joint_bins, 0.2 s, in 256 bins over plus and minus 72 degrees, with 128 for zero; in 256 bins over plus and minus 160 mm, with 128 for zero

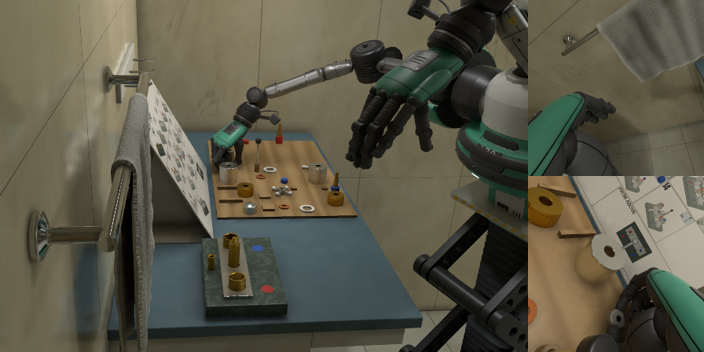R joints 108 95 -124 68 134 -41 -66, 412 -656 9, 1 -7 -100, 97 25 -1, 9, tips 17 29 107, 18 64 108, 6 43 74, -10 40 66, -21 39 59. L joints 98 40 -45 93 61 -108 37, 560 206 402, 0 0 -100, -100 0 0, 96, tips 15 12 123, 21 -106 124, 4 -106 125, -13 -107 122, -28 -104 102. Torso joints 214. Base. Camera 1053 780 669, -43 -81 -39, -89 45 5

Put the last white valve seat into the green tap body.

128 128 128 128 128 128 128 0 128 126 128 128 132 128 128 128 128 128 128 128 128 128 128 128 128 128 128 128 128 128 255 128 128 128 128 128 128 128 128 128 128 128 128 128 128 128 128 128 128 128
